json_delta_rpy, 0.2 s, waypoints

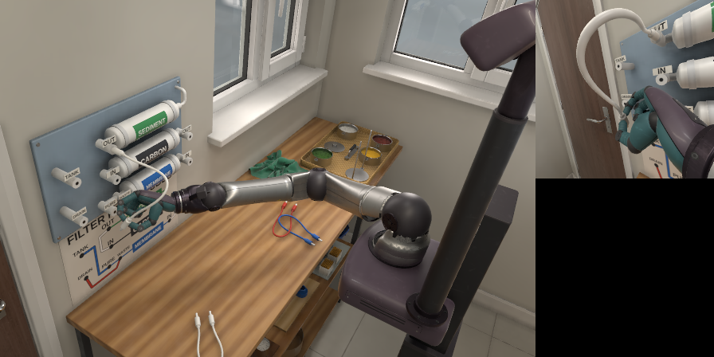R 649 349 350, 12 90 -41, 82 14 55, 3, tips 19 33 107, 20 57 109, 7 44 65, -10 41 57, -21 41 52. Camera -39 939 1108, 38 -73 -57, -85 -51 9

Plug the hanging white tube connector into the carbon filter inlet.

{"arm": {"position": {"x": -8.9, "y": -24.3, "z": 9.8}, "rotation": {"roll": 0.9, "pitch": -4.8, "yaw": 5.9}, "grip": 0.00, "thumb": {"thumb_x": 0.6, "thumb_y": 13.9, "thumb_z": -8.4}, "index": {"index_x": 1.7, "index_y": -15.5, "index_z": -9.7}, "middle": {"middle_x": 0.0, "middle_y": 1.0, "middle_z": -1.8}, "ring": {"ring_x": -0.5, "ring_y": 0.6, "ring_z": -0.6}, "little": {"little_x": 0.2, "little_y": 0.5, "little_z": -0.5}}}
